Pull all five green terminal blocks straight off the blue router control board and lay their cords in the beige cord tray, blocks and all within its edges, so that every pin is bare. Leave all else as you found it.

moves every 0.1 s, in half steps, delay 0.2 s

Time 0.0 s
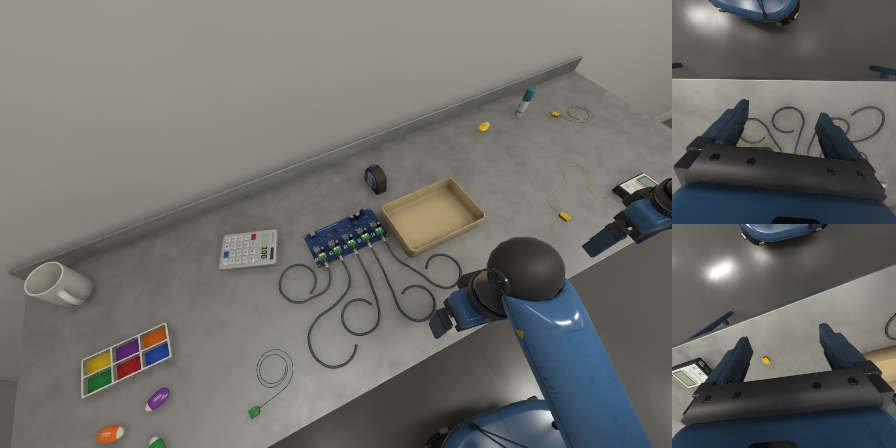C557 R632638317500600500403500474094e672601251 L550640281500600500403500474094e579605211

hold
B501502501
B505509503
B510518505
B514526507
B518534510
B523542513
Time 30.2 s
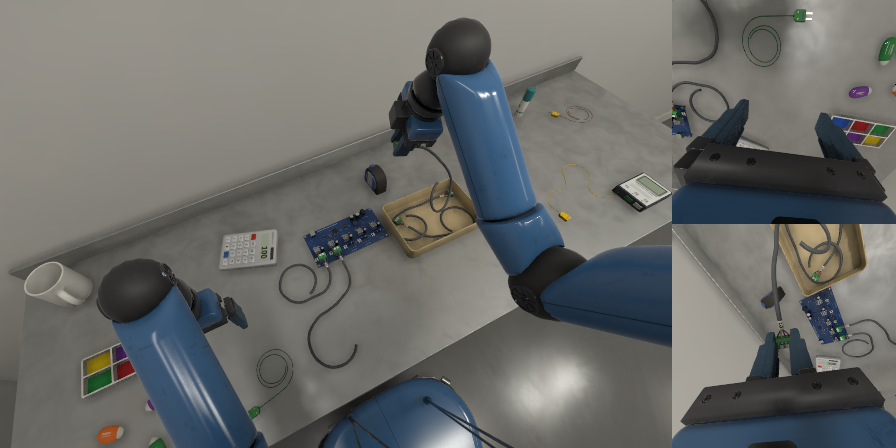C557 R528607360484594530506531405019e567597283 L439640279500600500409500457094e479605214

R501526496496500499500
R505556493491500496500
R511574492488500492500
R515584491486498491500
R518590488484496491500
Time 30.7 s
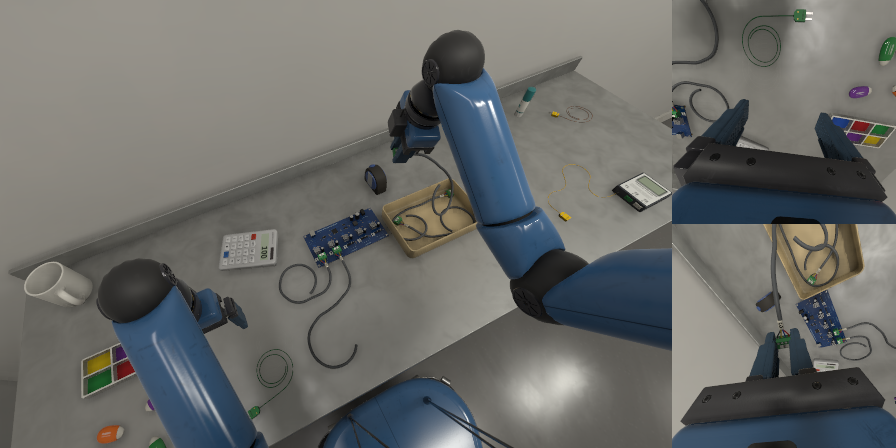C557 R528613359486595527506528404019e568598281 L439640279500600500409500457094e479605214

R520590488484494491500
R518588486486490491500
R516588487486484491500
R512586487486478491500
R504580489486474491500
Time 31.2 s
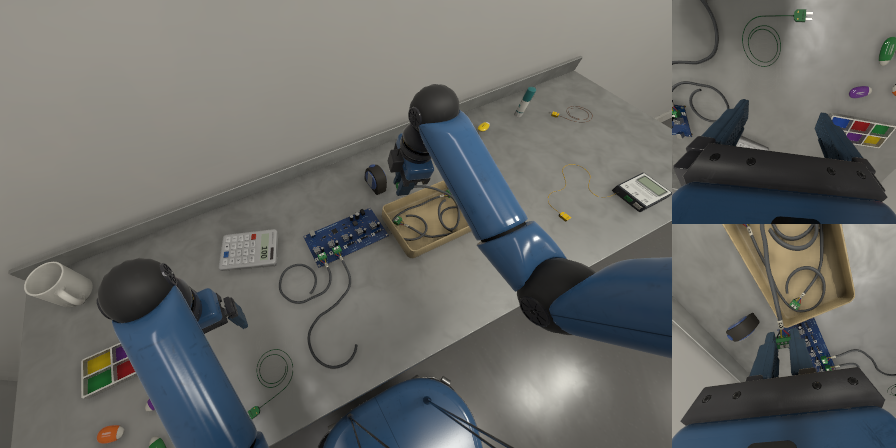C557 R532638356494599512513513402019e570599279 L439640279500600500409500457094e479605214

R496570493491472494500
R491562496495472497500
R493552497498480498500
R496540499500488500515
R498522500
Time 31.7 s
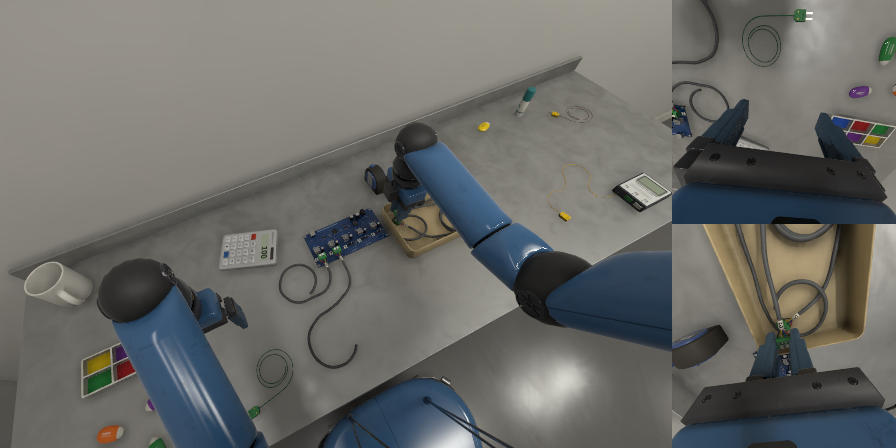C557 R533660353499600500537500407019e568598281 L439640279500600500409500457094e479605214

hold
hold
hold
hold
hold
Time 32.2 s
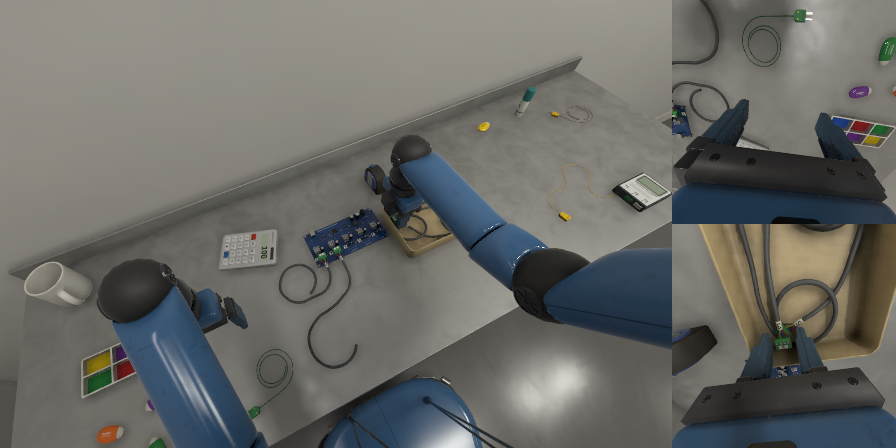C557 R532665353499600500542500409034e568597282 L439640279500600500409500457094e479605214

hold
R500470498
R498440498500502500500
R486430493500514498500
R474438485500530498500
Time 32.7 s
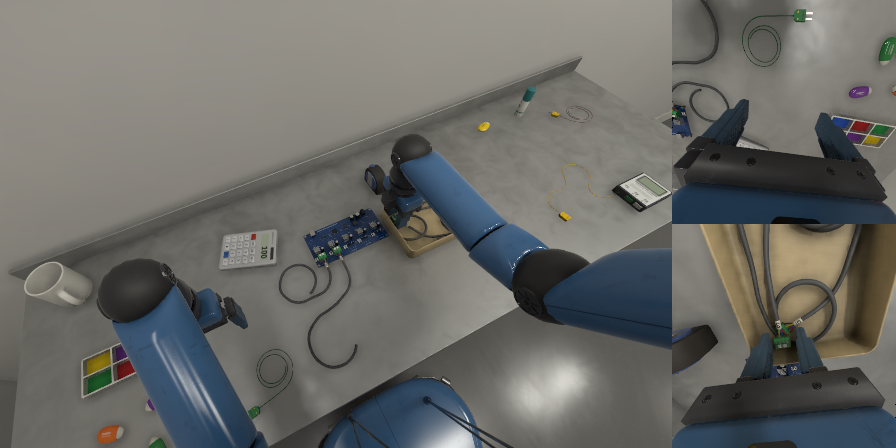C557 R532663353499600500542500409034e568598282 L439640279500600500409500457094e479605214

R464462481500542500500
R459488480500548500497
R457500478498550500500
R456502476498550500500
R456502476500552500500
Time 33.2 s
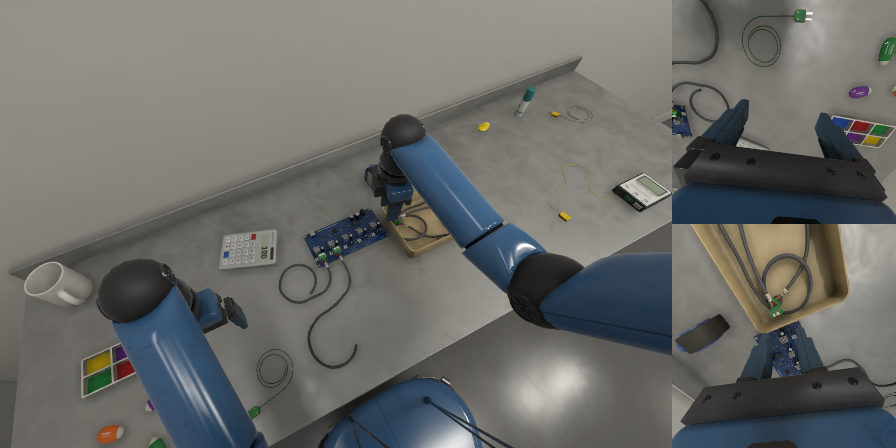C557 R525650350500600501513501401034e565598280 L439640278500600500409500457094e479605214

R456502476500552500500
R458502476500550500500
R458502476500550500500
R456502476500552502500
R457502478500552502497
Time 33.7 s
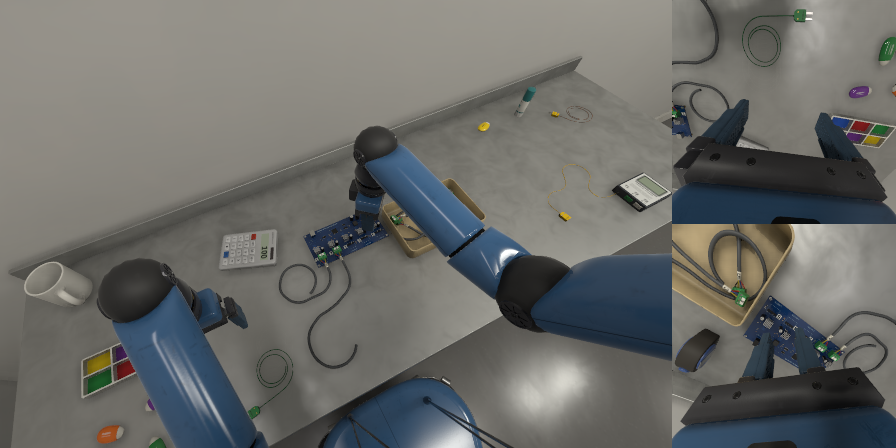C557 R513651343501600500465500406031e561597279 L439640279500600500409500457094e479605214

R457502478500550500500
R456502476500550500500
R456506476500552500500
R459512478500550500500
R470528484500536500500
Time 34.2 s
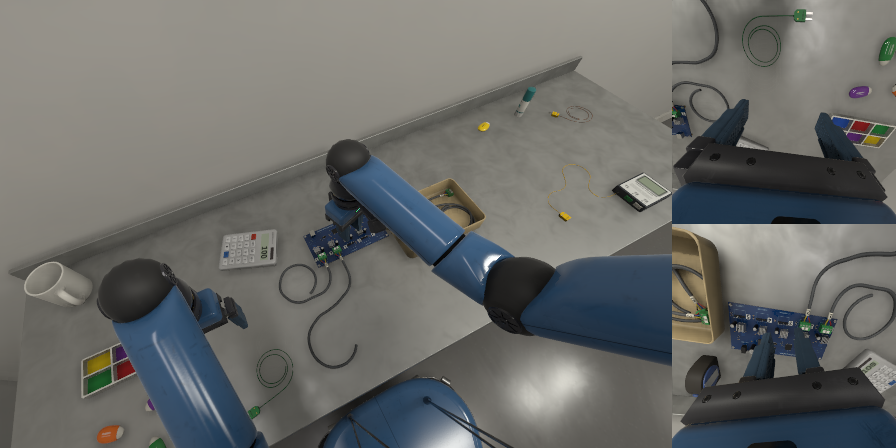C557 R501652337500600500425501434028e555595278 L439640279500600500409500457094e479605214

R484544489500520502500
R495532495500508502500
hold
hold
R500500500500500500500
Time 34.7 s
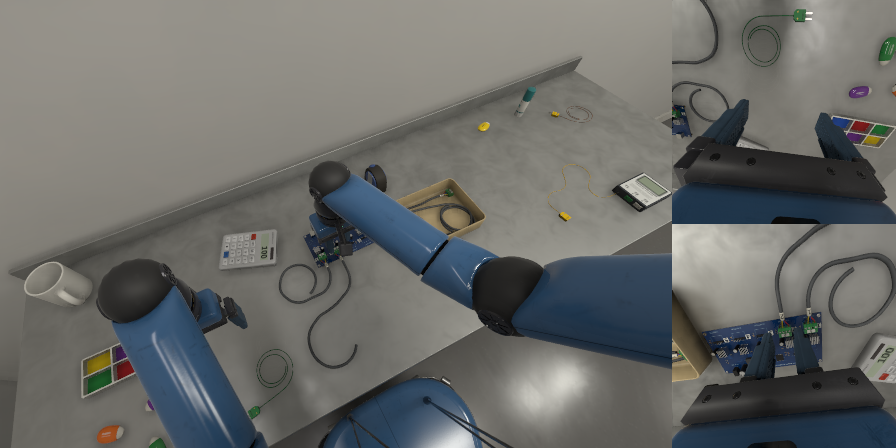C557 R494659333501600500409501458028e552594278 L439640279500600500409500457094e479605214

hold
hold
R500514500
R500528500
R500532500
R500528500
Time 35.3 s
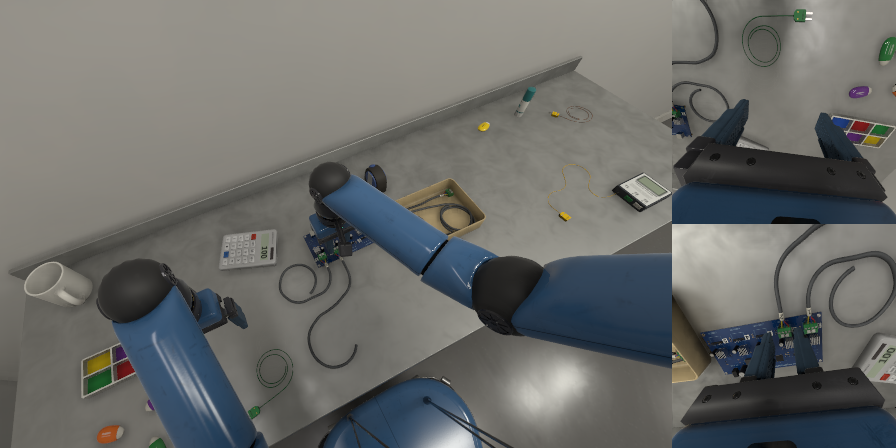C557 R494661333500600500409501458028e551594278 L439640279500600500409500457094e479605214

R500516500500500502500
hold
hold
R500500500500500500472
R500500500
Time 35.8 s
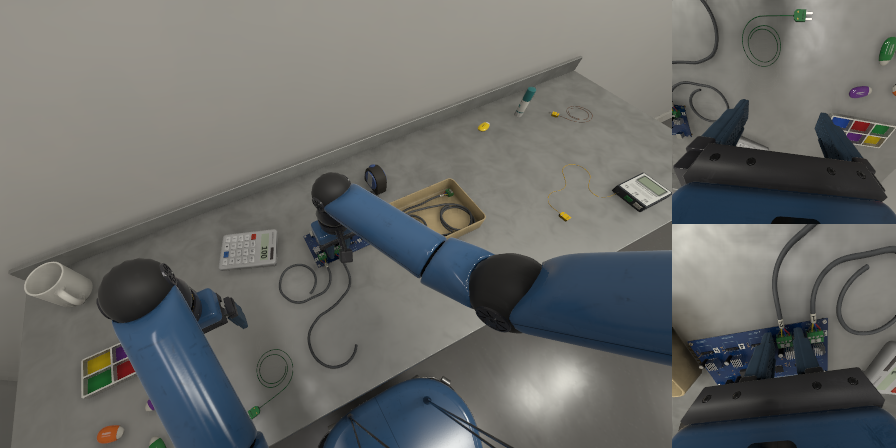C557 R494667333500600500409500458028e551593279 L439640279500600500409500457094e479605214

hold
hold
hold
hold
hold
hold
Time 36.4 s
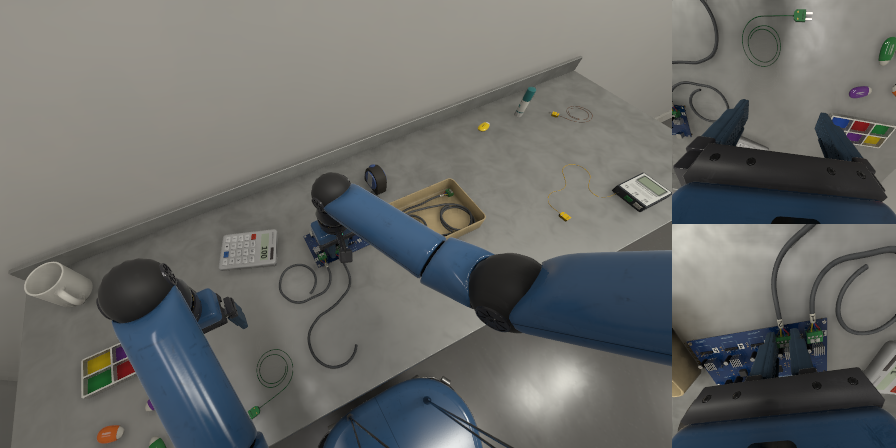C557 R494667333500600500409500458019e551593279 L439640279500600500410500457094e479605214

R502486500
R502468500
R502442500
R502416500503500504500
R505402497510502510500
R506386499516502517500
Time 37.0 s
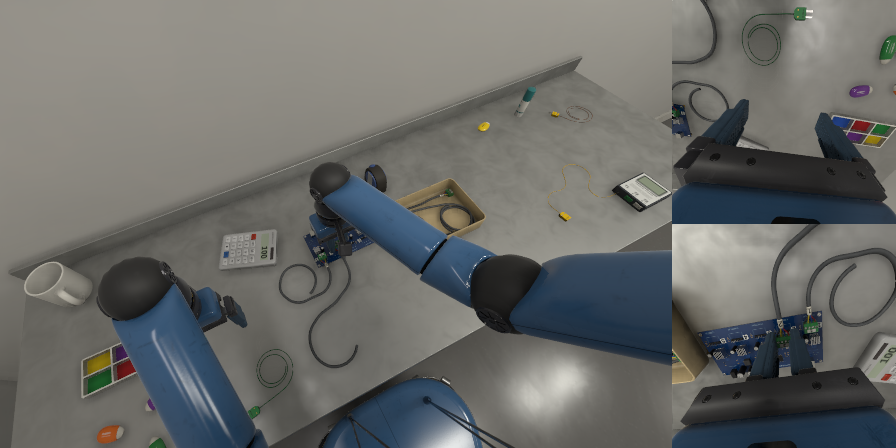C557 R494658334499600500409500458019e552594278 L438640279500600500409500457094e479605214

R508380498518502521500
R508380498521502522500
R508378500523502522500
R511376504523502522500
R523380512522502520500
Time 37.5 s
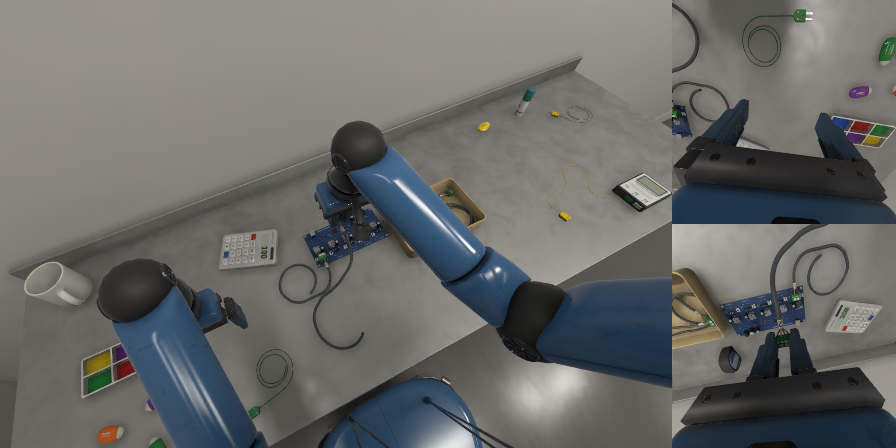C557 R496627333482597518409490459019e559599271 L439640279500600500409500457094e479605214

R536386525520502516500
R553406549516502509500
R569428568513504502500
R580454582507506495500
R583472587504506491500
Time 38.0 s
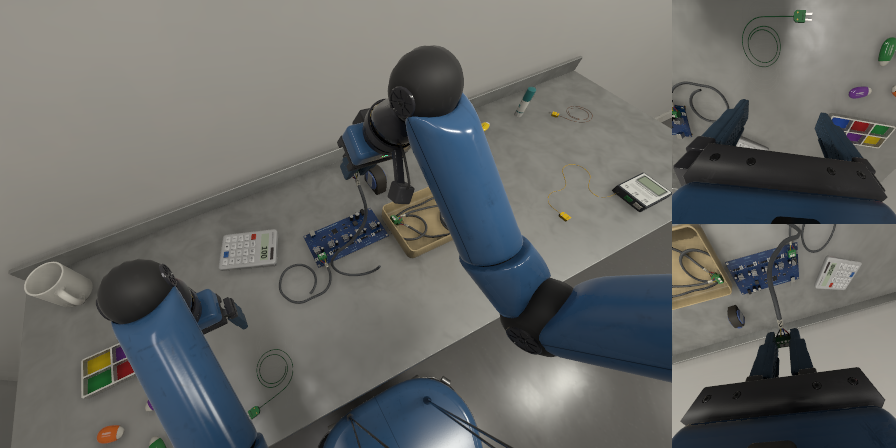C557 R506598341469588535410485458019e562599273 L439640278500600500409500457094e479605214

R585482589504504487500
R587486587504504487500
R587486587502506487500
R584486585502506487500
R575486577502504487500
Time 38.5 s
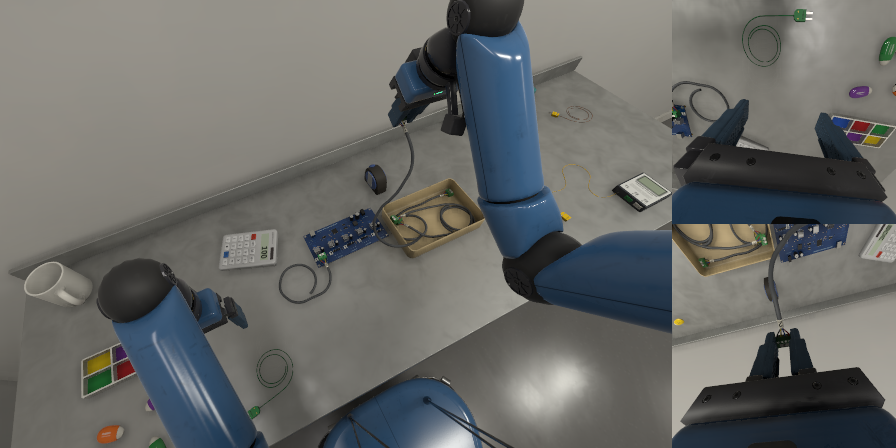C557 R529591364479590539408495462019e565594287 L439640279500600500409500457094e479605214

R559490562502504489500
R533494534
R510496508
hold
hold
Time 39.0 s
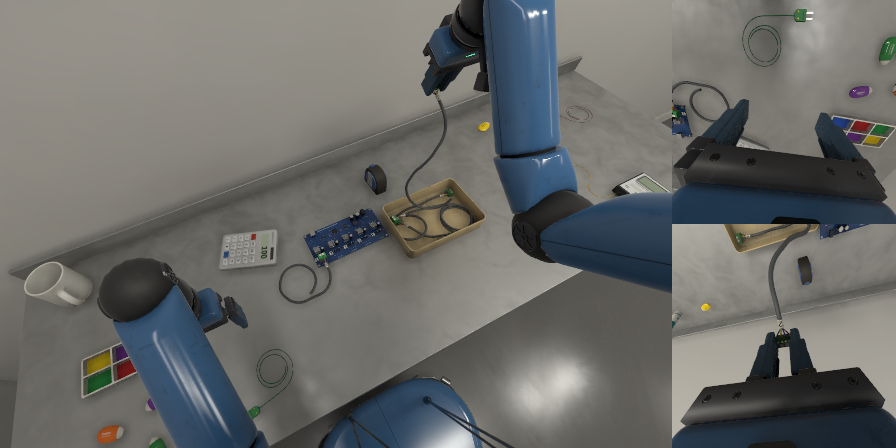C557 R544589380488591540407503465019e569588299 L439640279500600500409500457094e479605214

hold
hold
hold
hold
hold
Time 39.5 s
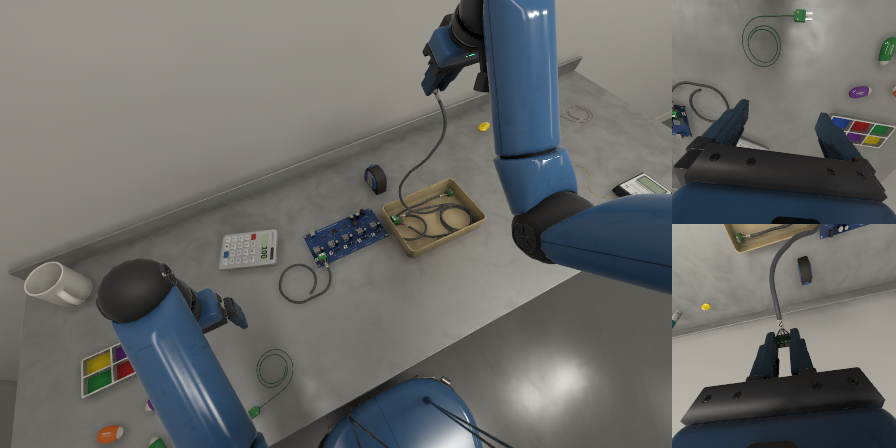C557 R544589380488591540407503465019e569588299 L439640279500600500409500457094e479605214

hold
hold
hold
hold
hold
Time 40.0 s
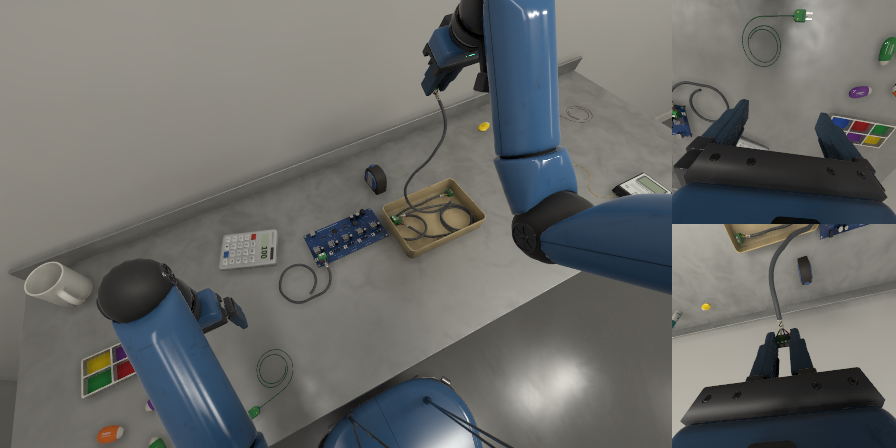C557 R544589380488591540407503465019e569588299 L439640279500600500409500457094e479605214

hold
hold
hold
hold
hold
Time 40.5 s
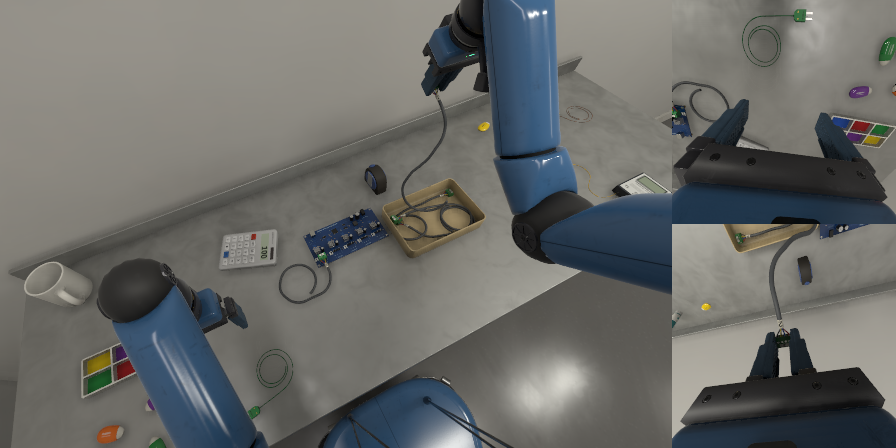C557 R544589380488591540407503465019e569588299 L439640279500600500409500457094e479605214

hold
hold
hold
hold
hold
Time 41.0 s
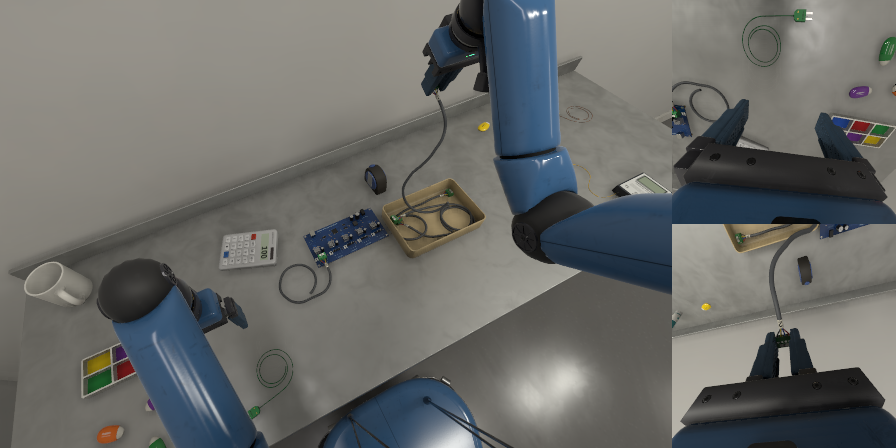C557 R544589380488591540407503465019e569588299 L439640279500600500409500457094e479605214

R502532502496500499500
R507566505489500496500
R516586511485502495500
R526594515483504495500
R532598516483504495500
R538596517483506495500
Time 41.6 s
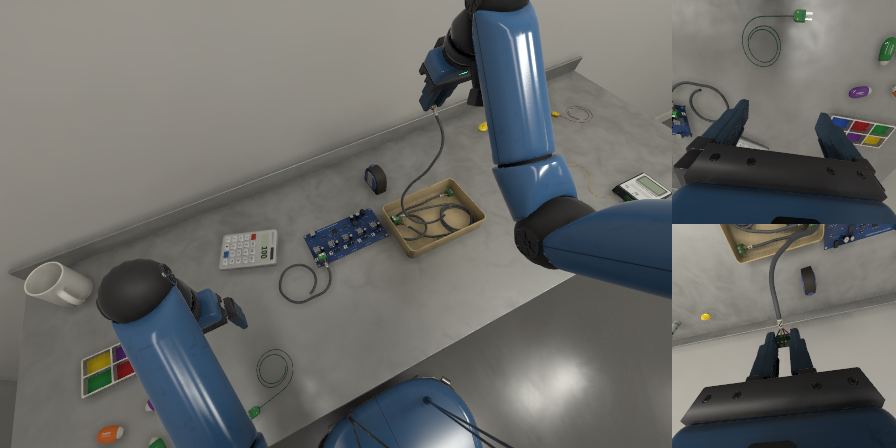C557 R546601381490594534406503465019e571589297 L439640278500600500409500457094e479605214

R544592514483508495500
R544592505483510495500
R544592495483510495500
R542592485483510497500
R537586472485512497500
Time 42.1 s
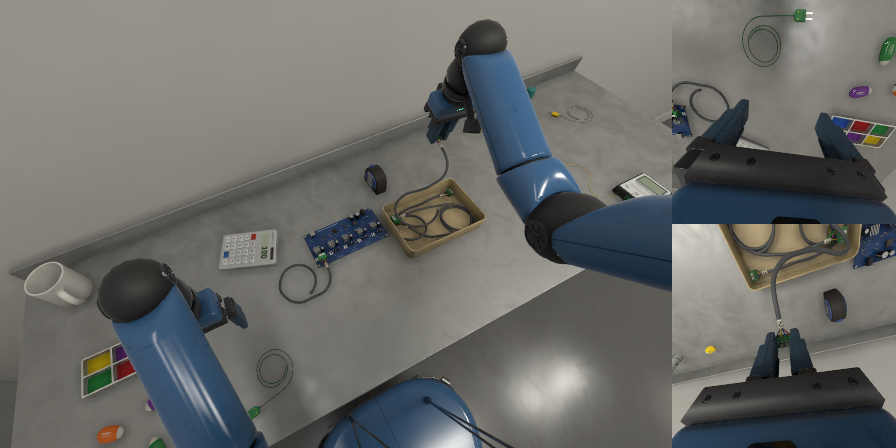C557 R556628385496598517404501471019e575589299 L439640279500600500409500457094e479605214

R533578461485512497500
R527570454487510498500
R518560449492508500500
R513554451496506499500
R508548460498504498500
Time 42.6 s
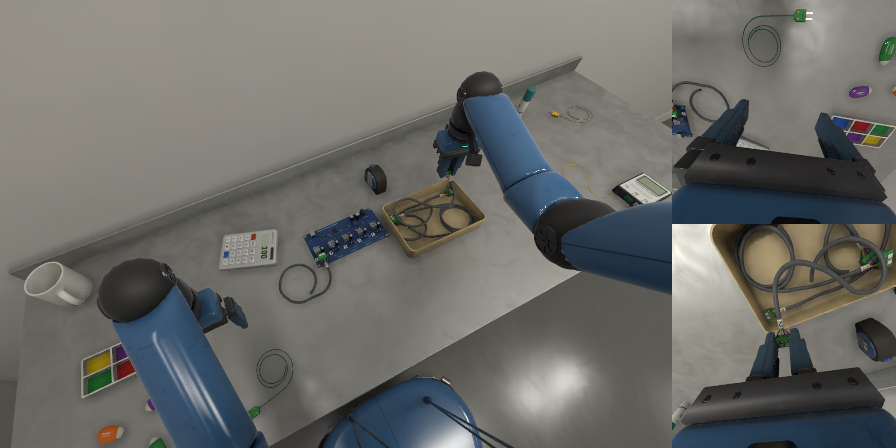C557 R566651377499600502402500481019e578591296 L439640279500600500409500457094e479605214

R506544470498504500500
R502540479500502500515
R502526489
hold
R500498500
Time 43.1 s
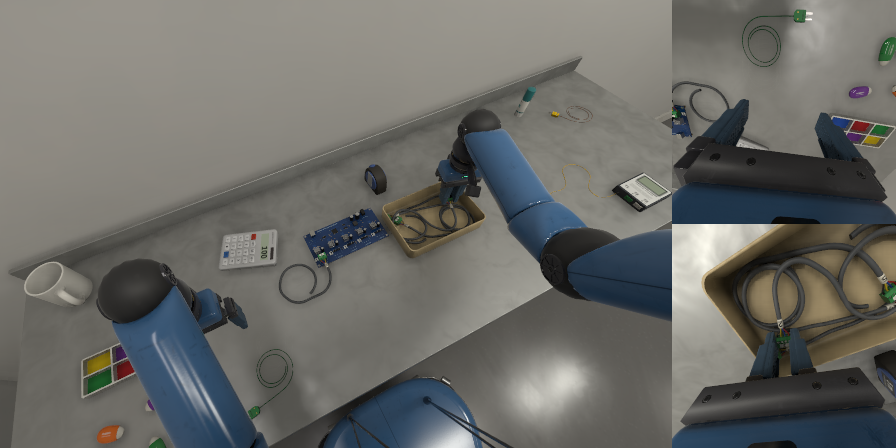C557 R568665367500600500401500485019e580596288 L439640278500600500409500457094e479605214

hold
hold
hold
R500466500
R496434499
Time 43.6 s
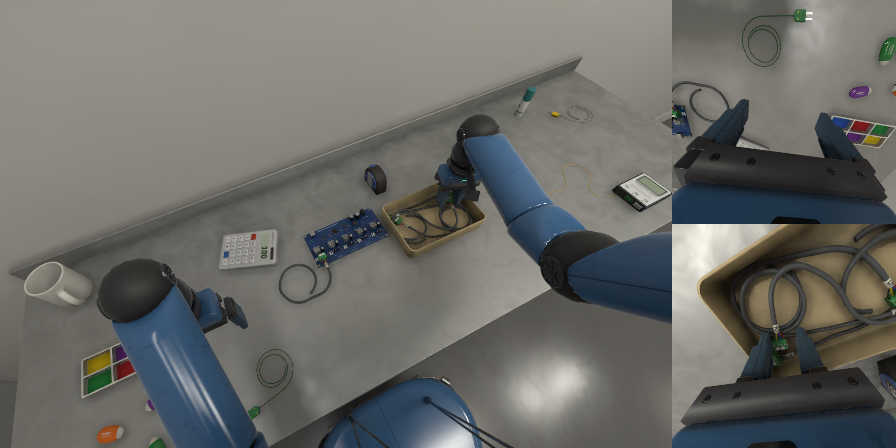C557 R568666366500600500401500485034e580596288 L439640279500600500409500457094e479605214

R471426487500498500500
R439438471500496500497
R412464458500492500500
R394490452498490500500
R388502449498488500500
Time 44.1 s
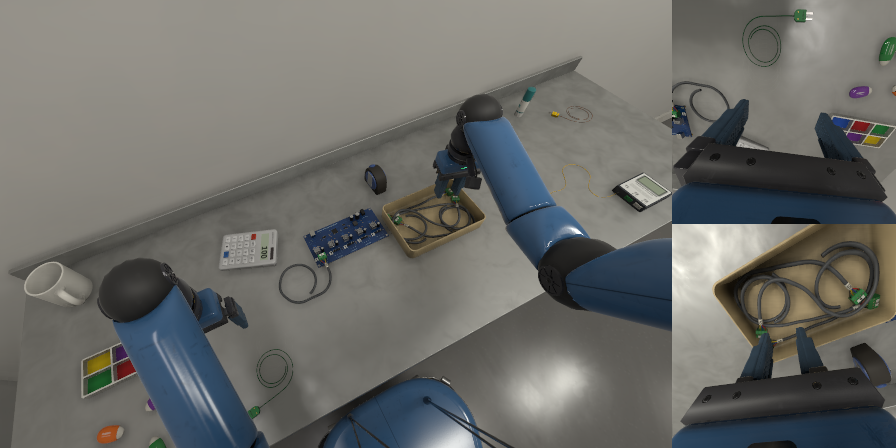C557 R562652364500600501401500483034e578598285 L439640279500600500410500457094e479605214

R388504449500488500500
R388502449500490500500
R388502451498490502500
R388502451498488502500
R390502449500488502500
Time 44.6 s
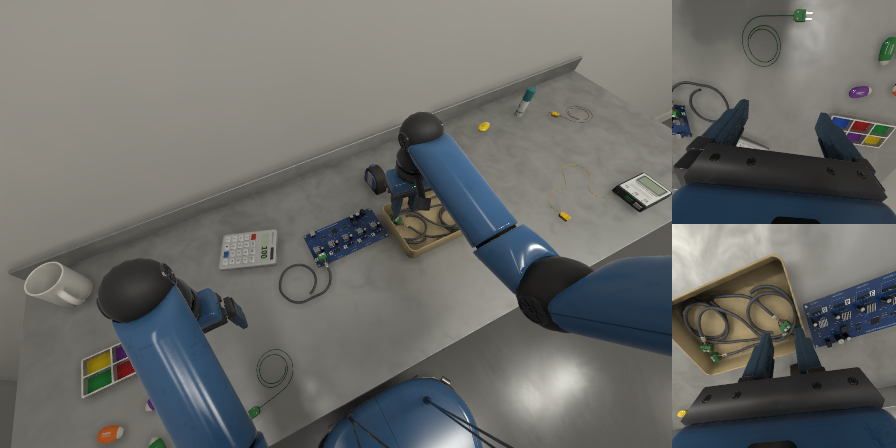C557 R532651350501600500404501473031e568599279 L439640279500600500409500457094e479605214

R390502449500490502497
R390502451500490500500
R391504453500490500500
R399508455498490502500
R430528467498492502500
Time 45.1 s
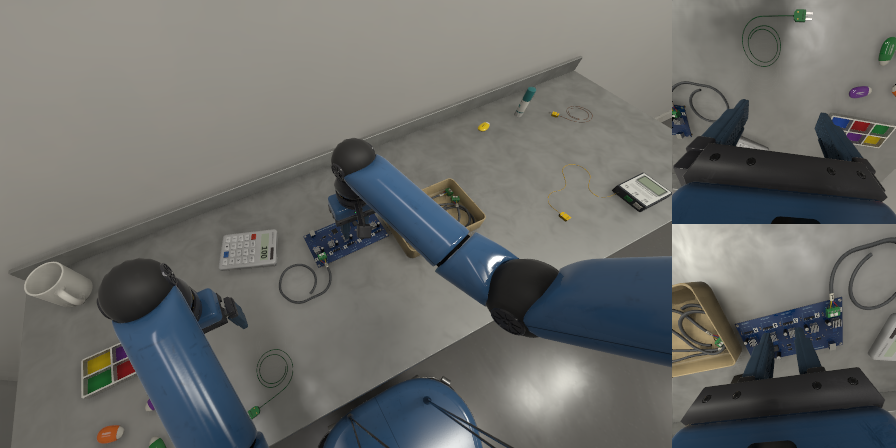C557 R501652337501600500407501464031e555595278 L439640279500600500409500457094e479605214

R464544483
R487532495
hold
R502500502
hold
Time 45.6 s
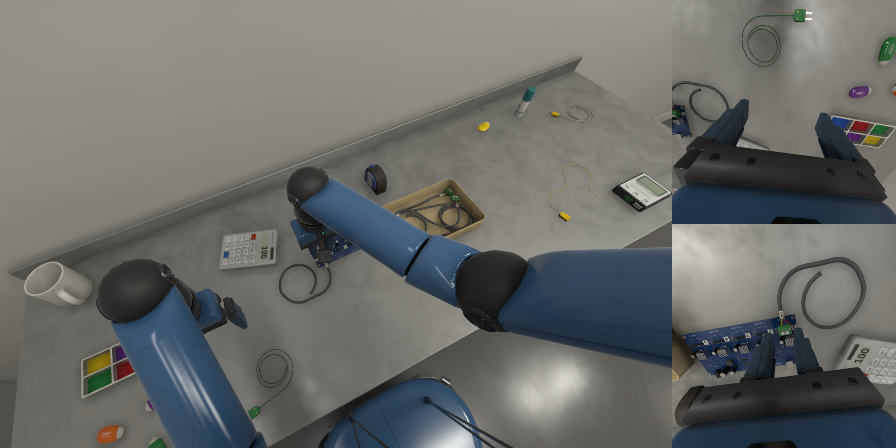C557 R484659329500600500409500459028e546591279 L438640279500600500409500457094e479605214

hold
hold
R502516498
R504532497502498500500
R502536498
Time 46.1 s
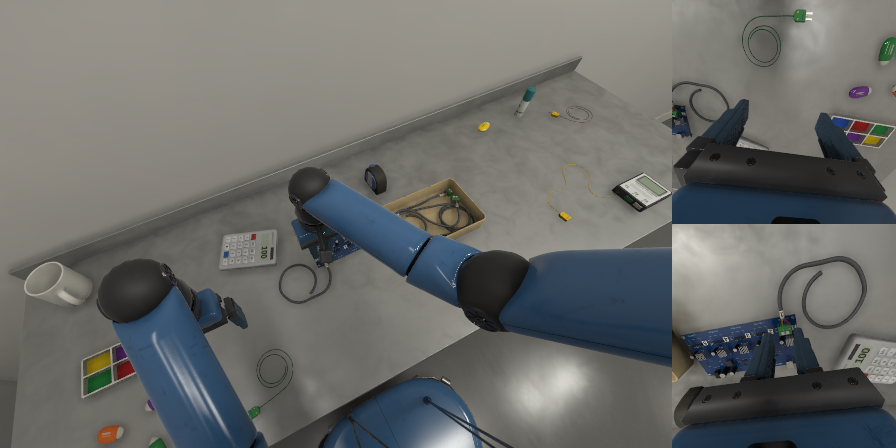C557 R485659329500600500409500459028e546591279 L439640278500600500409500457094e479605214

R500532500
R500518500
hold
hold
R500498500500500500472
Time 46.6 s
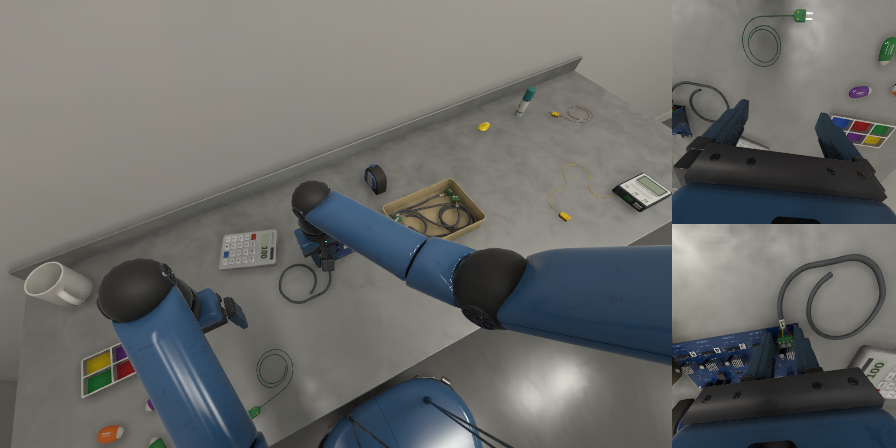C557 R485667329500600500409500458028e545590279 L439640279500600500409500457094e479605214

hold
hold
hold
R504500501
hold
hold
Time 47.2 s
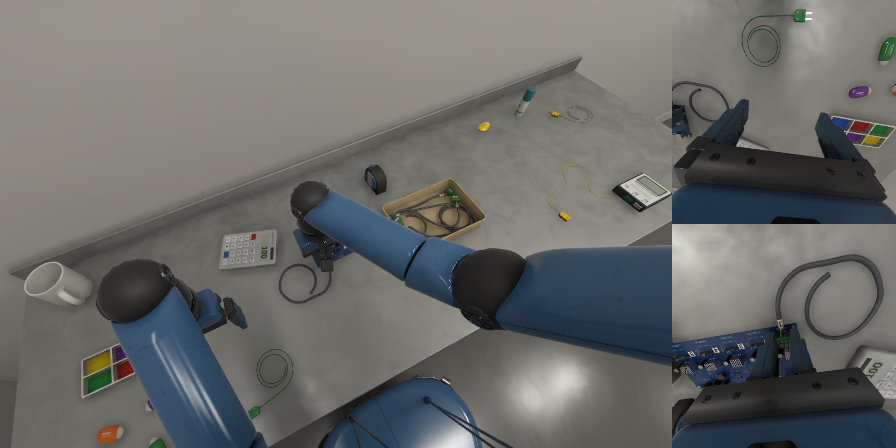C557 R485667329500600501409500458019e545590279 L438640278500600500410500457094e479605214

hold
R504488501
R504472501
R504450501
R502426500
R497410486
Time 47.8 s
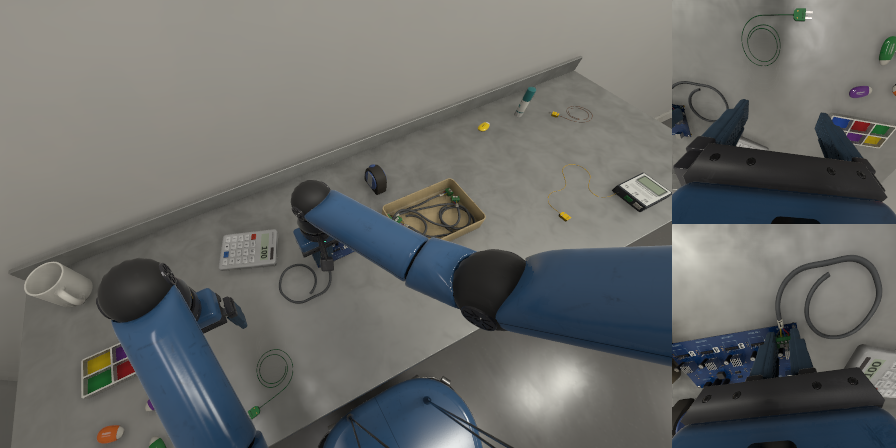C557 R485666329500600500409500458019e546591279 L438640279500600500410500457094e479606214

R493398477500502500500
R503396483500502502500
R524404495502502502500
R556428517504502499500
R585452538504502499500
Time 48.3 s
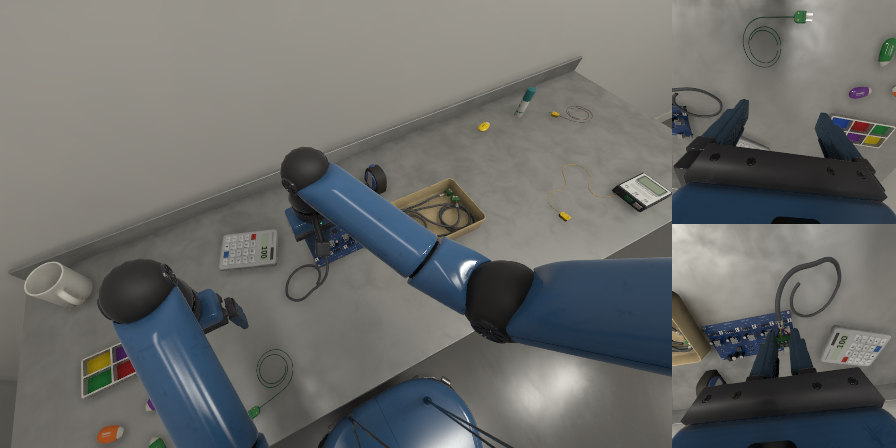C557 R485641326498600502409499459019e548593276 L439640278500600500409500457094e479605214

R600472551504502501500
R603484555506502501500
R603490555506502499500
R601490555506500499500
R597490558506500501500
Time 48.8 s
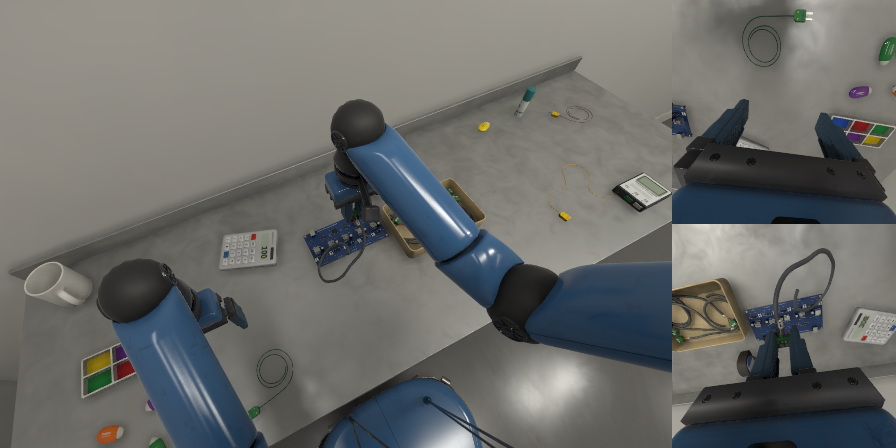C557 R506628336497600506408500460019e558597276 L439640279500600500409500457094e479605214

R599490558506500501500
R601490555506502499500
R601490555506502499500
R599490558508500500500
R597490556508500500500
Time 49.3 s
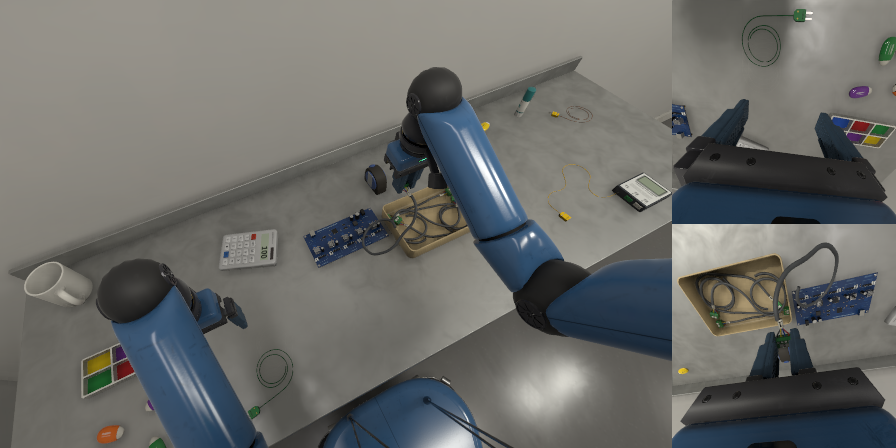C557 R534626351497599512408501461019e569599279 L438640279500600500410500457094e479605214

R585490548506502499500
R567492538504502499500
R537494521
R511498506
hold
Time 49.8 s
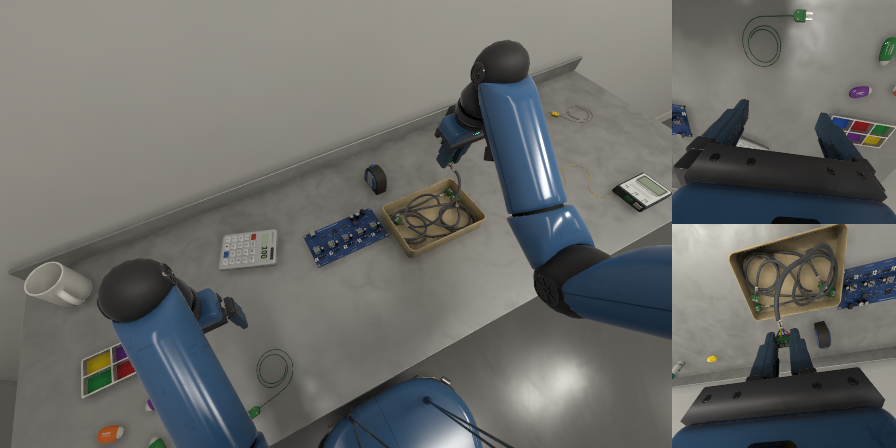C557 R558624365496598517408503462019e577598284 L439640279500600500409500457094e479605214

hold
R500498500
hold
hold
hold
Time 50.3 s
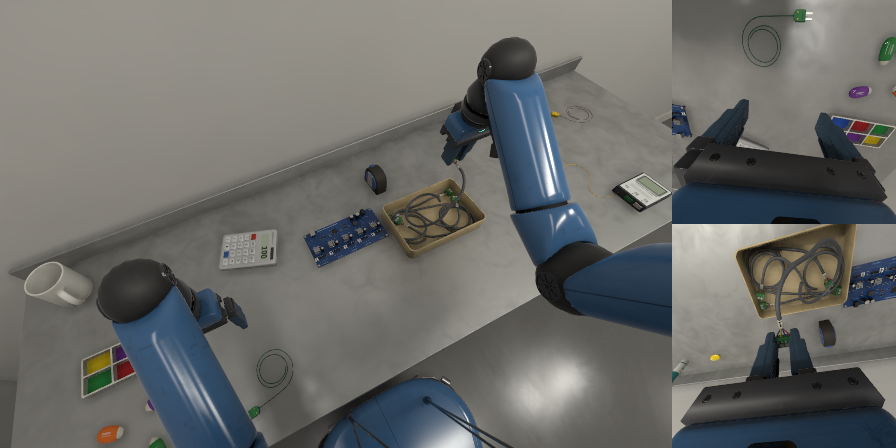C557 R560623366497598517408503462019e578598284 L439640278500600500409500457094e479605214

hold
hold
hold
hold
hold
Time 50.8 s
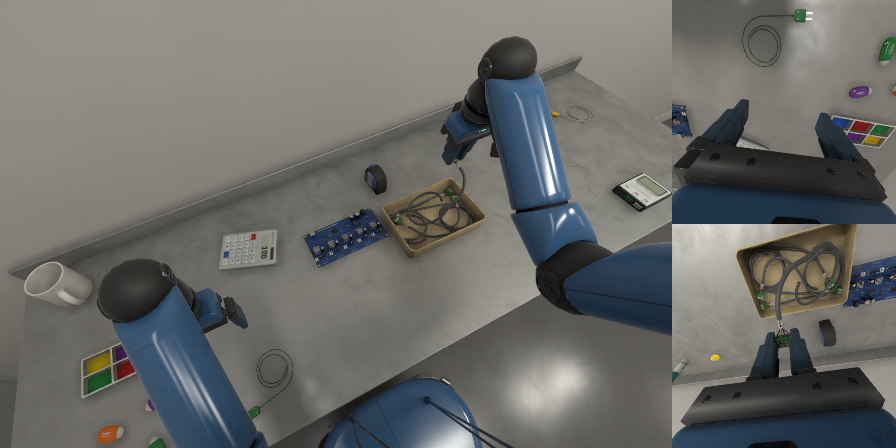C557 R560623366496598517408503462019e578598285 L439640279500600500409500457094e479605214

hold
hold
hold
hold
hold
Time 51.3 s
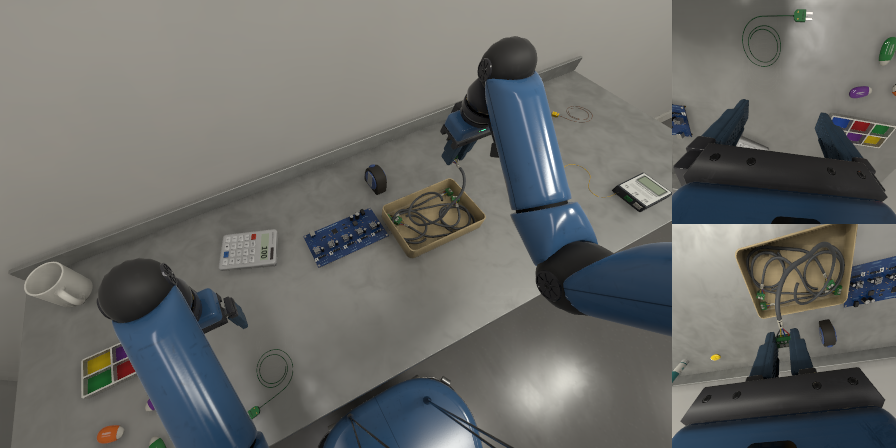C557 R560623366496598517408503462019e578598285 L439640279500600500409500457094e479605214

hold
hold
hold
R498528498496502501500
R498560498492504500500
R498582498489508498500
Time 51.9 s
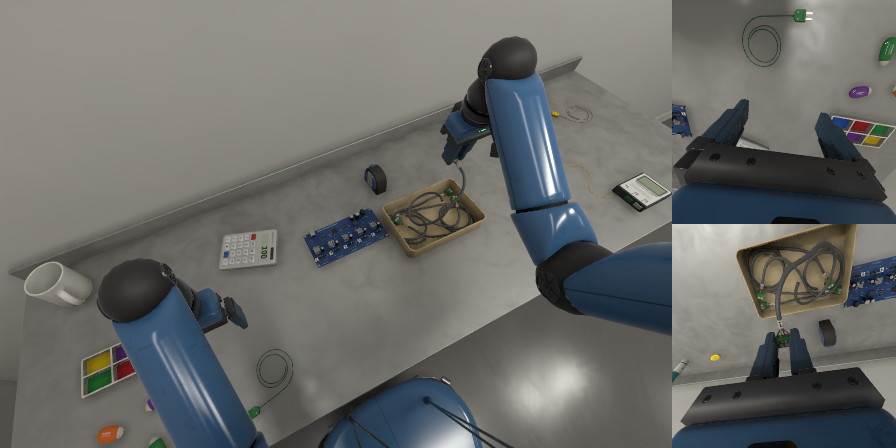C557 R560623366496598517408503462019e578598285 L439640279500600500409500457094e479605214

R498592500487510498500
R496596501487508498500
R494594499487504498500
R491586496489494498500
R490576492493486497500
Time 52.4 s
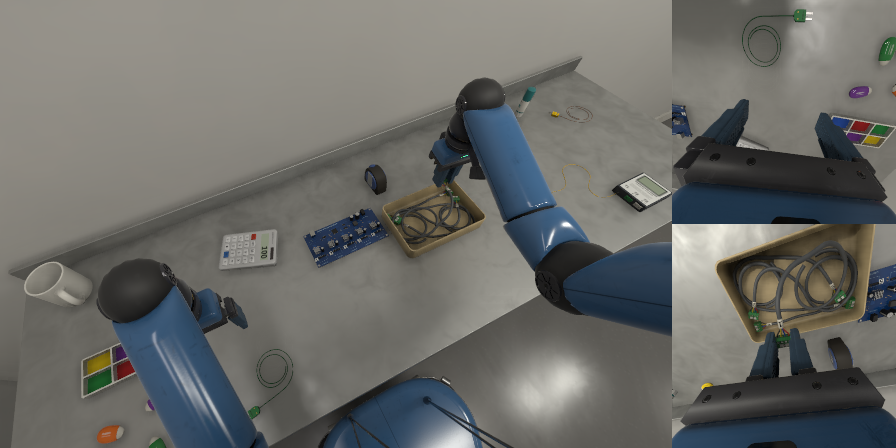C557 R559646366499600506405501468019e577598285 L439640279500600500409500457094e479605214

R492564491498486498500
R495548495500490500515
R497524496500494500500
R500506498
hold
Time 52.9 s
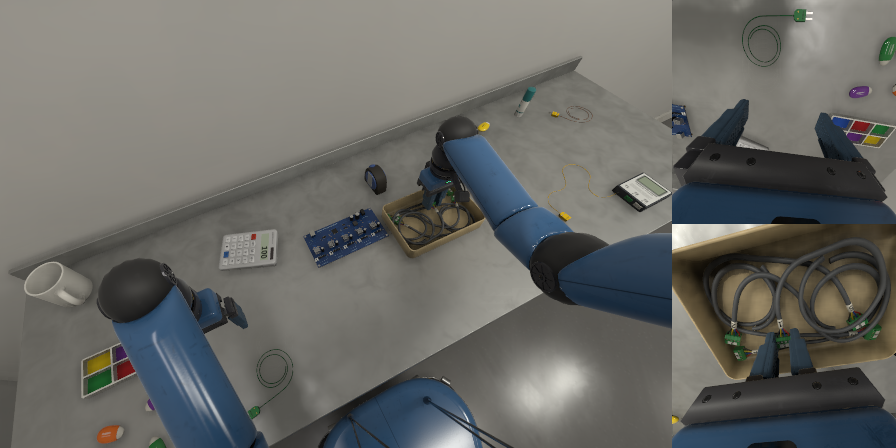C557 R557666365500600500409500459019e576596287 L439640279500600500409500457094e479605214

hold
hold
hold
hold
R500472500
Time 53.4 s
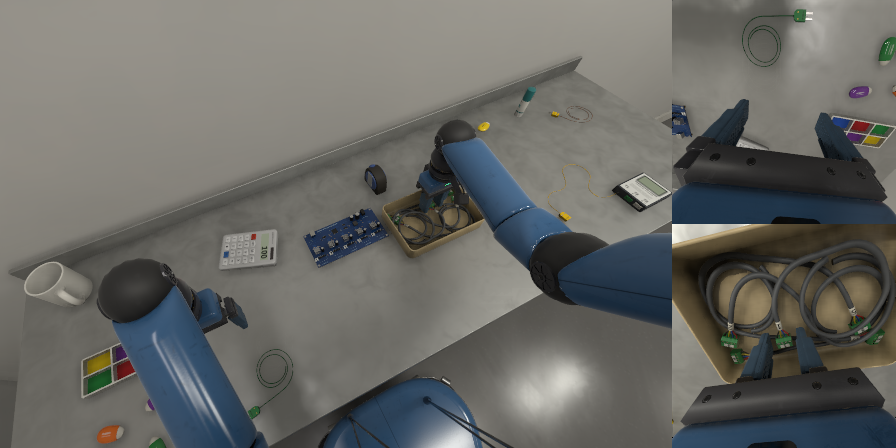C557 R557667364500600500409500459034e576596287 L439640279500600500409500457094e479605214

R500442500
R501416496
R503402485502500502509
R511408461507500503500
R517424433511500502519
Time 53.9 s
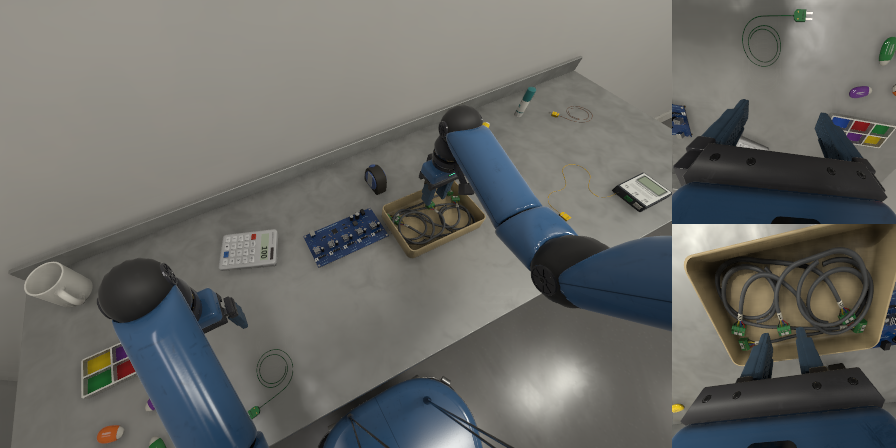C557 R557655364500600501409500459034e576597286 L439640279500600500409500457094e479605214

R522438416515500503500
R523448412515500505516
R519460423513500504500
R514470440511500502500
R508484468
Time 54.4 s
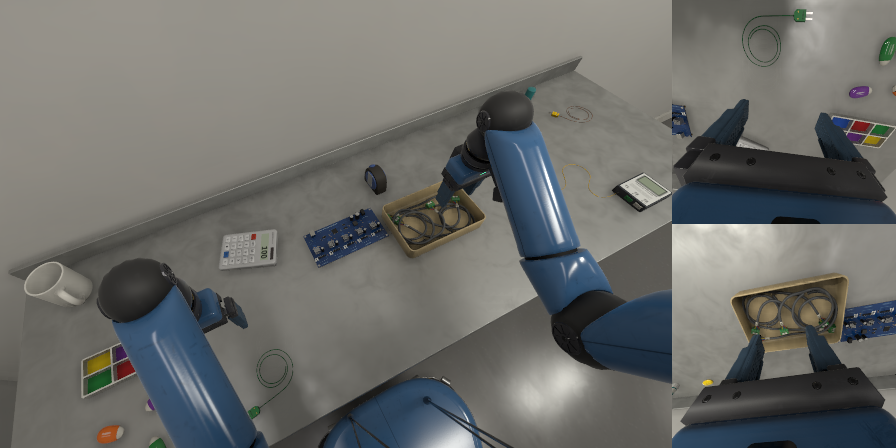C557 R561635347497599513409502459060e581604267 L439640279500600500409500457094e479605214

R502496491
hold
hold
hold
hold
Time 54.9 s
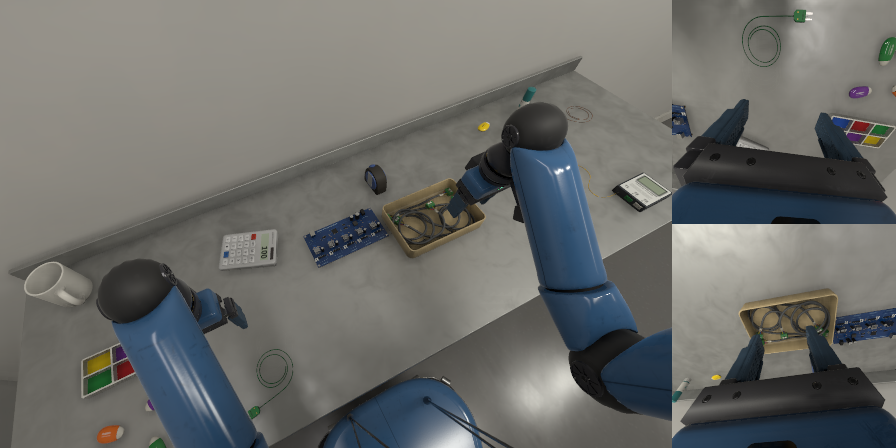C557 R563631339496598517409503459060e583606258 L439640279500600500409500457094e479605214

hold
hold
hold
hold
hold
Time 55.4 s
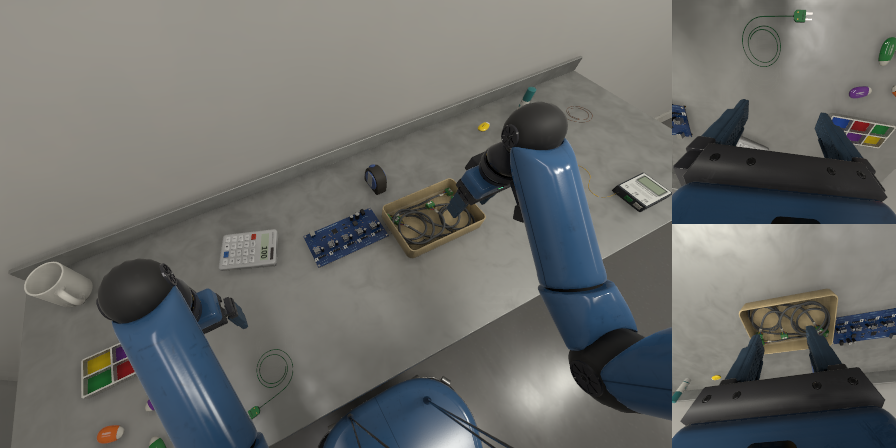C557 R563631339496598517409503459060e583606258 L439640278500600500409500457094e479605214

hold
hold
hold
hold
hold
